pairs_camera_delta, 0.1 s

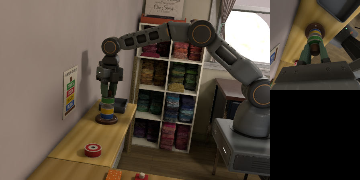R -109 9 1136, -10 96 28, 80 -9 59, 27. Camera 457, 9 -96 -28

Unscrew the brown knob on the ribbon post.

position x=+0 y=-3 z=-1 rotation rx=+1.6 ry=-15.8 rz=-4.6 grip=-4
